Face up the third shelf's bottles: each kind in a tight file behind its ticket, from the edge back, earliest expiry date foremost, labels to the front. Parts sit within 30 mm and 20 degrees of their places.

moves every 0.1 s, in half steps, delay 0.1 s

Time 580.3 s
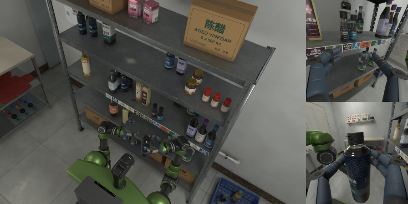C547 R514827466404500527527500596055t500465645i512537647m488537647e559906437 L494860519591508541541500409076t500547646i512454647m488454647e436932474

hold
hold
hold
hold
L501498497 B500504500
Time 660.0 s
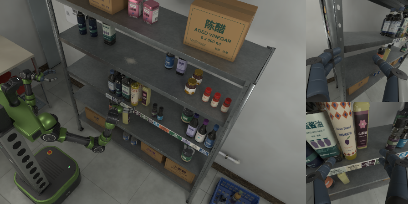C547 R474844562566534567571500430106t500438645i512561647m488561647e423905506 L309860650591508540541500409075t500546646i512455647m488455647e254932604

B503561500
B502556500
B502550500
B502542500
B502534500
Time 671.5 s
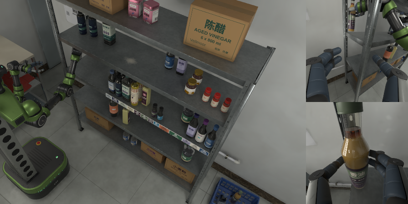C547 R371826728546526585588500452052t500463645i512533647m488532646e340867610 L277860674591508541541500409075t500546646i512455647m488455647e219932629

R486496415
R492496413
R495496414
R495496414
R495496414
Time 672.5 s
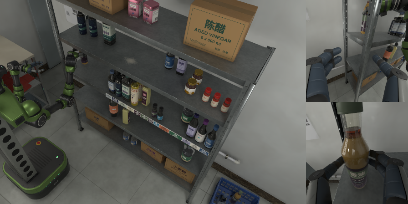C547 R366826692547525585588500452052t500463645i512533647m488532646e342890601 L277860674591508541541500409075t500546646i512455647m488455647e219932629

R495498414
R495496414
R495498414
R495498414
R494498415
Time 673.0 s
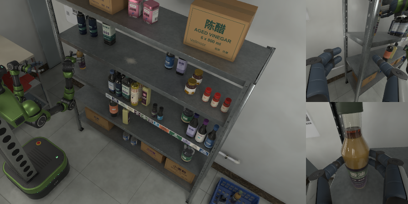C547 R364826676547525585588500452052t500463645i512533647m488532646e344894598 L277860674591508541541500409075t500546646i512455647m488455647e219932629

R494498415
R494496415
R494496415
R494496415
R494498415
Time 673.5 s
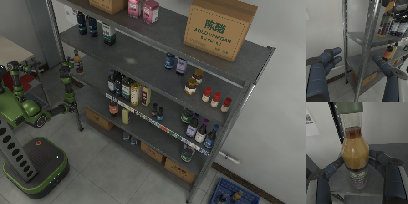C547 R363826657547525585588500452052t500463645i512533647m488532646e349897594 L277859674591508541541501409075t500546646i512455647m488455647e219932629

R494496415
R494498420500496500500
R492496428500492500500
R494498444500484500500
R494496458500476500500
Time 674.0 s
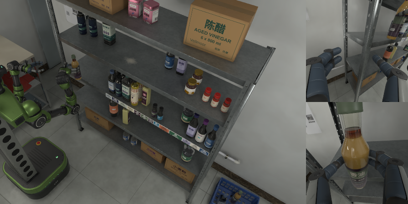C547 R361826640544525586589500454052t500463645i512533647m488532646e357897589 L277859674591508541541501409075t500546646i512455647m488455647e219932629

R497496473500476500500
R498496482501480502500
R499496491501488502500
hold
hold
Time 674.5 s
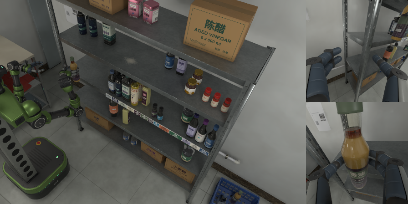C547 R360826636532525591594500466052t500463645i512533647m488532646e363897585 L277859674591508541541501409075t500546646i512455647m488455647e219932629

hold
hold
hold
R497498499
hold
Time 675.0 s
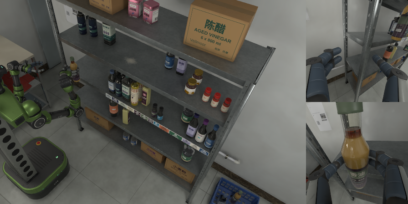C547 R360826636532525591594501467052t500463645i512533647m488532646e364898584 L277859674591508541541501409075t500546646i512455647m488455647e219932629

R497498499
hold
hold
B500498500
B499494500
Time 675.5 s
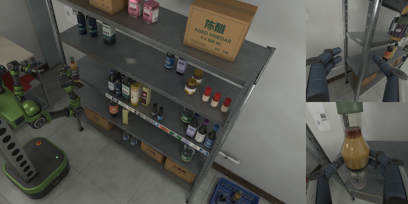C547 R360827637532525591594501467052t500463645i512533647m488532646e363898584 L277859674591508541541501409075t500546646i512455647m488455647e219932629

B499488500
B498481500
B497473500
B496467500
Rt500534490 B496461500
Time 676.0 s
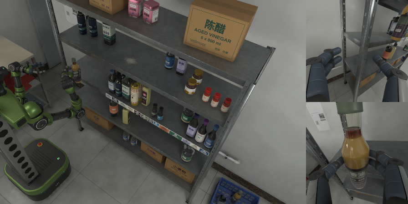C547 R365827632532526591594500467052t500463645i512533647m488532646e369898580 L282860669591508541541500409075t500546646i512455647m488455647e225932625

B495455500
B494450500
B494445501
B494441501
B493436500
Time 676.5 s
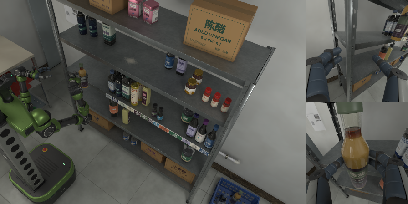C547 R384827617532525591594501467052t500463645i512533647m488532646e387898565 L300859654591508541541501409075t500546646i512455647m488455647e243932609

B492432500
B492429500
B492427500
B492425500
B491423501
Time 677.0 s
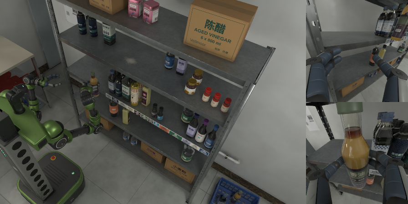C547 R410826594532525591594501467052t500463645i512533647m488532646e414898542 L327859631591508541541501409075t500546646i512455647m488455647e270932587

B491423501
B491423500
B492423500
B492424500
B492426500
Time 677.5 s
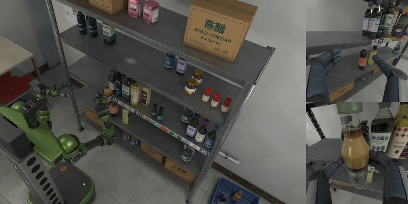C547 R440826569531525591595501467052t500463645i512533647m488532646e444898517 L357859605591508541541501409075t500546646i512455647m488455647e300932561

B492428500
B492431500
B492434501
B493438500
B494443500
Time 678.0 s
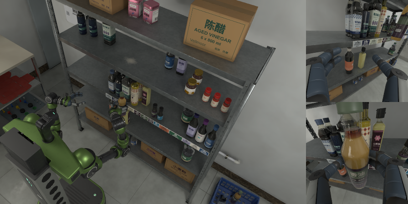C547 R469827545531525592595501467052t500463645i512533647m488532646e472898493 L385859582591508541541501409075t500546646i512455647m488455647e328932537

B494448500
B495453501
B496459501
B496465500
B496471500
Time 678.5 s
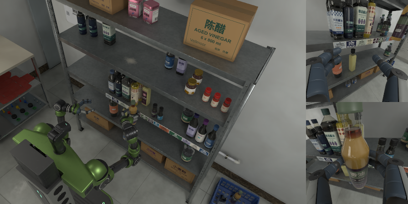C547 R489827528531525592595501468052t500463645i512533647m488532646e492898476 L405859565591508541541501409075t500546646i512455647m488455647e348932520

B497477500
R496496498 B499485500
B499492500
hold
hold
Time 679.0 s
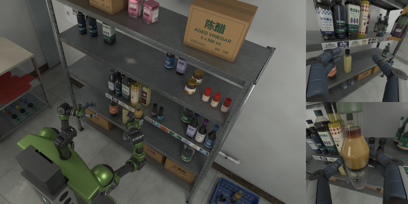C547 R497827521531525592595501468052t500463645i512533647m488532646e500898470 L413859558591508541541501409075t500546646i512455647m488455647e356932514

hold
hold
hold
R505496511500506500500
R508496531500512500500
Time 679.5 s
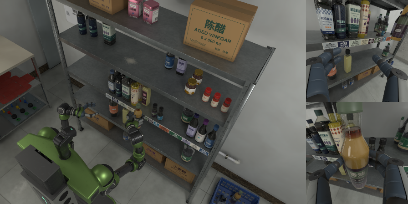C547 R497827522531525592595501468052t500463645i512533647m488532646e500898470 L413859558591508541541501409075t500546646i512455647m488455647e356932513

R517496565500524500500
R526496593500532500500
R535496607500534500500
R538494604500532500500
R540494589502522499500
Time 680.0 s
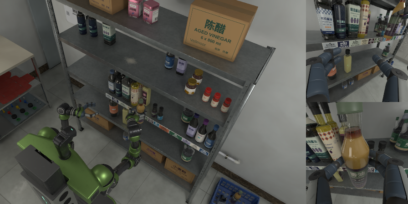C547 R501827536545526585588501453052t500463645i512533647m488532646e490898477 L413860558591508541541501409075t500546646i512455647m488455647e356932513

R539496573502512499500
R538498557
R534502547
R529508536
R520516527
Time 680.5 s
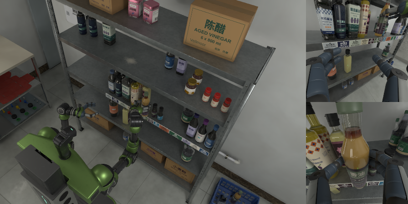C547 R510827552554526580583500444052t500463645i512533647m488532646e486896480 L413860558591508541541501409075t500546646i512455647m488455647e356932513

R513518516
R507516507
R503512501
hold
hold
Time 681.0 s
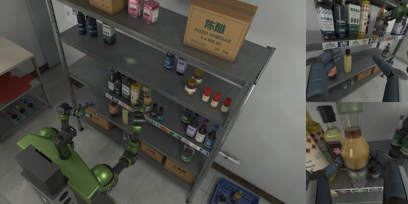C547 R513831557554526580583500444052t500463645i512533647m488532646e486899478 L413859558591508541541501409075t500546646i512455647m488455647e356932513

R499502498t500526494i500477494m500477494
Rt500509499i500492499m500492499
Rt500499500i500501500m500501500
Rt500498500i500502500m500502500
Rt500498500i500503500m500503500
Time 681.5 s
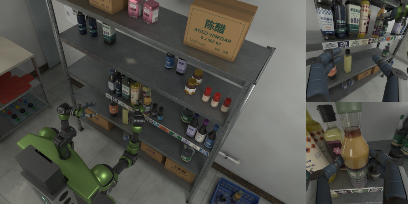C547 R513831557554525580583500444055t500461645i512533647m488533647e485899478 L413859558591508541541501409075t500546646i512455647m488455647e356932513

Rt500497500i500504500m500504500
Rt500494500i500508500m500508500
hold
Rt500498500
R501498497i500502500
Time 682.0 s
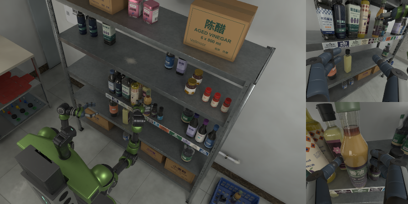C547 R513832557554526580583501444068t500456645i512541647m488540647e485899478 L413859558591508541541501409075t500546646i512455647m488455647e356932513

hold
Rm500501500
hold
hold
R495498489499500498500
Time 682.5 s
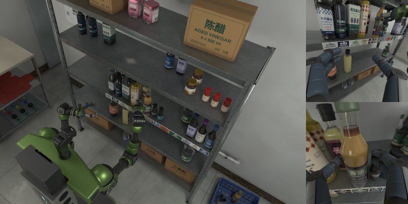C547 R513832557554526580583501444070t500456645i512542647m488542647e486899478 L413859558591508541541501409075t500546646i512455647m488455647e356932513

R488498479
R478498464
R469500453
R469504453502502499500
R473510460t500505501i500496500m500496500
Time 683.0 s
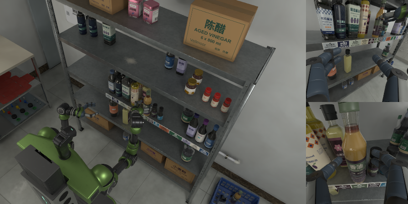C547 R510831552554526580583500444070t500456645i512542647m488542647e485900478 L413859558591508541541501409075t500546646i512455647m488455647e356932513

R485518474503502498500t500513501i500488500m500488500
R493522486505500497500t500512500m500488500
R498528494507500496500t500512500i500488500m500488500
R501528497508502494500t500513500i500487500m500488500
R502530499508502494500t500512500i500487500m500488500
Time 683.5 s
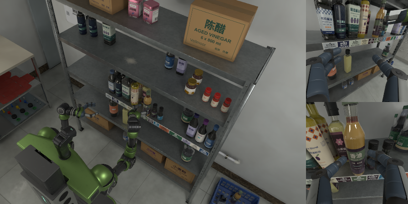C547 R506835547555522581583500444047t500468646i512531647m488531647e482906474 L413859558591508541541501409075t500546646i512455647m488455647e356932513

R500528500508502494500t500504499i500496499m500497499
R500528500507502496500t500514495i500488497m500488497
R500528500507502496500t500503499i500497499m500498499
R499530498507502496500t500514495i500489497m500489497
R501530497507500496500t500497502i500501501m500500501
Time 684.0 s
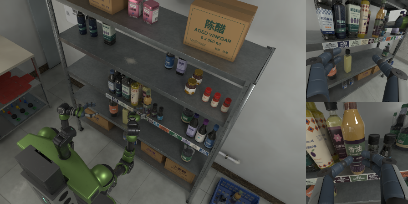C547 R506842548557516581582500442017t500484643i512517645m488518645e478914469 L413859558591508541541501409075t500546646i512455647m488455647e356932513

R501528497507500496500t500505499i500495499m500495499
R502528499508502494500t500494503i500504502m500503502
R500530500508502494500t500496502
R500530500508502494500
R500528500507502496500
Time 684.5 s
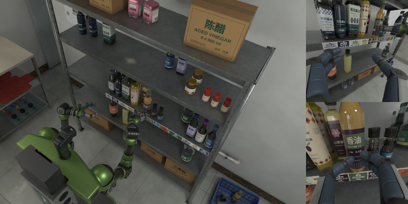C547 R507848548558510581581500442016t500483644i512516646m488516646e475922462 L413859558591508541541501409075t500546646i512455647m488455647e356932513

R502528499507502496500
R502528499507500496500
R502528499507500496500
R503526501507500496500
R504522507505502497500
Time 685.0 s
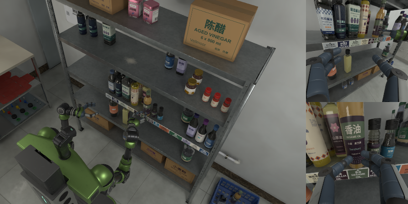C547 R507855548559503581581500441019t500481645i512518646m488517646e471928454 L413859558591508541541501409075t500546646i512455647m488455647e356932513

R509514513
R513508520502500499500
R517502522502500499500
R518500524
R518500524
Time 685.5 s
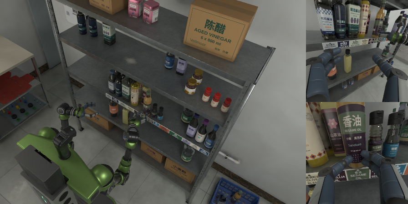C547 R509857552559501580580500441019t500481645i512518646m488517646e471929453 L413859558591508541541501409075t500546646i512455647m488455647e356932513

R518500524
R515500519
R512498514
hold
Rt500499500
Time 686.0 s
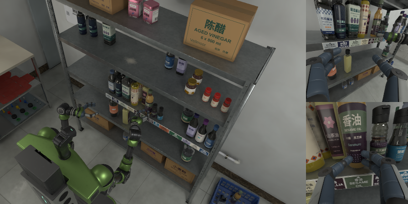C547 R512858556559501580580500441020t500481645i512518647m488518646e472927455 L413859558591508541541501409075t500546646i512455647m488455647e356932513

hold
hold
R493498490
R486496478
R476492461500502500500t500501500
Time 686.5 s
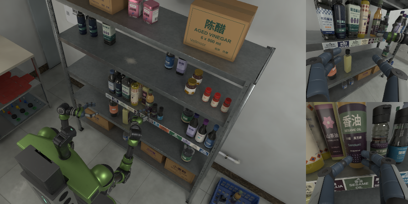C547 R512857556559501580580500441020t500480645i512518647m488518646e472927455 L413859558591508541541501409075t500546646i512455647m488455647e356932513

R472494444498506501500
R478514435497516502500
R491542432493526504500t500495500i500505500m500505500
R508576437491534508500t500487500i500513500m500513500
R524600446491540511500t500479500i500521500m500521500
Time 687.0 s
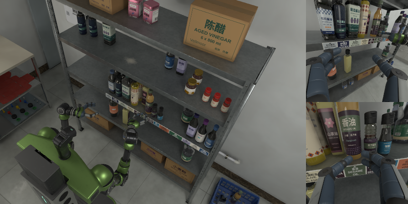C547 R508859546565503576576499435021t500480645i512519647m488518646e468931450 L413859558591508541541501409075t500546646i512455647m488455647e356932513

R535616455491544511500t500475500i500526500m500526500
R539622462492546513500t500473500i500528500m500528500
R541624461492546513500t500473500i500527500m500528500
R539622457493546514500
R537624454493546514500
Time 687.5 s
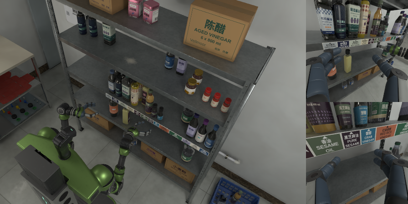C547 R516886535586515549549500413098t500442646i512557647m488557647e458940434 L413859558591508541541501409075t500546646i512455647m488455647e356932513

R536622452494546513500i500504499
R536622452496546515500
R536622452496546515500
R536622452498546516500
R541618453498546516500
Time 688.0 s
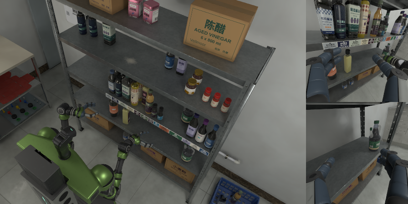C547 R523910525595525520521500402111t500436646i512563646m488563647e455942426 L413859558591508541541501409075t500546646i512455647m488455647e356932513

R556602458499540513500
R572578464499530510500
R598550474500518507500
R618524479501510504500
R634508485
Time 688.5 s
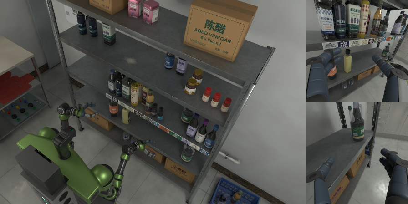C547 R536931517594533495495500400111t500436646i512563646m488563647e456942425 L413859558591508541541501409075t500546646i512455647m488455647e356932513

R638500487
R635498490
R625498489
R600498491
R571498491
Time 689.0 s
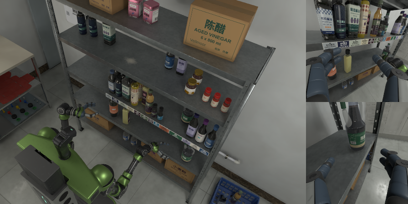C547 R565932514594534493493500400111t500436646i512563646m488563647e466939432 L413859558591508541541501409075t500546646i512455647m488455647e356932513

R540498495
hold
hold
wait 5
R497500499
hold
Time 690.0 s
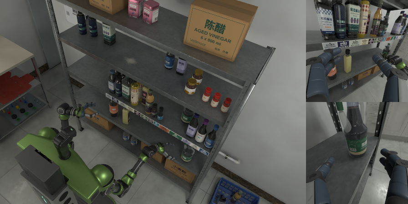C547 R574932513594534493493500400111t500436646i512563646m488563647e470938434 L413859558591508541541501409075t500546646i512455647m488455647e356932513

hold
hold
R511498498
R522498497
R545496496
R560498496
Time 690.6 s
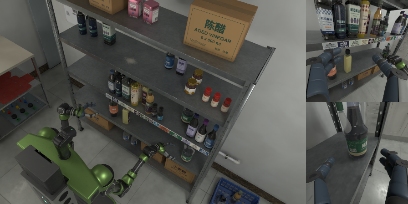C547 R576932513594534493493500400111t500436646i512563646m488563647e471937434 L413859558591508541541501409075t500546646i512455647m488455647e356932513

R570498494
R569498495
R563498494
R556498494
R552498495
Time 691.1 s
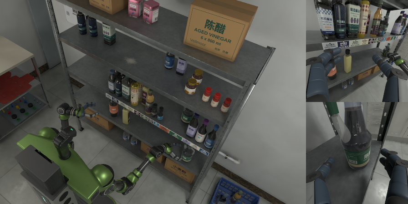C547 R591932513594534493493500400111t500436646i512563646m488563647e480933438 L413859558591508541541501409075t500546646i512455647m488455647e356932513

R549498494
R547496495
R543498496
R536496496
R525500498
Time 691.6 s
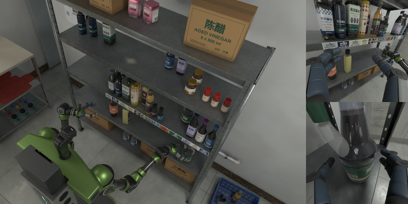C547 R600932512594534493493500400111t500436646i512563646m488563647e485930440 L413859558591508541541501409075t500546646i512455647m488455647e356932513

R513498498
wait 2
Rt500503500i500495500m500496500
Rt500504500i500494500
Rt500504500m500495500
Rt500504500i500494500m500495500
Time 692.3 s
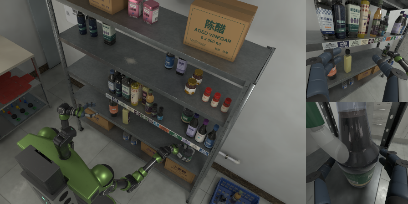C547 R603932512594534493493500400105t500438646i512560646m488561647e487929441 L413859558591508541541501409075t500546646i512455647m488455647e356932513

Rt500504500i500494500m500495500
Rt500504500i500494500m500495500
Rt500504500i500494500m500495500
Rt500504500i500494500m500495500
Rt500504500i500494500m500495500
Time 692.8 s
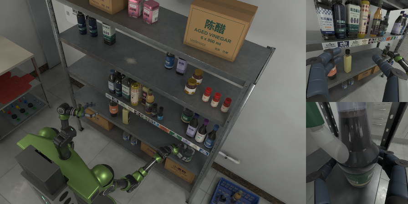C547 R603932512594534493493500400090t500445646i512551646m488553647e487929441 L413859558591508541541501409075t500546646i512455647m488455647e356932513

Rt500504500i500499500m500495500
Rt500504500m500495500
Rt500504500m500500501
Rt500504500m500501500
Rt500504500
Rt500501500i500498501
Rt500514499i500487500m500488500
Rt500528496i500475499m500476499
Rt500538491i500467495m500468496
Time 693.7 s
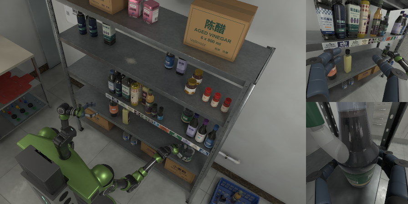C547 R603932512594534493493500400082t500452646i512550647m488551647e487929441 L413859558591508541541501409075t500546646i512455647m488455647e356932513

Ri500468496
R499494498t500539490i500466494m500467495
R499488498m500468495
R498478497
R499470498
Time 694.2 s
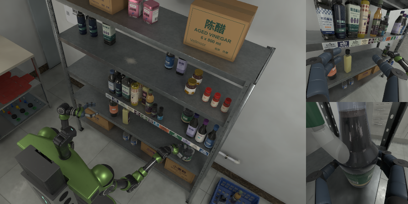C547 R603932512594534493493499400075t500455645i512547646m488547647e487929441 L413859558591508541541501409075t500546646i512455647m488455647e356932513

R499464498
R499468498
R497476499
hold
hold
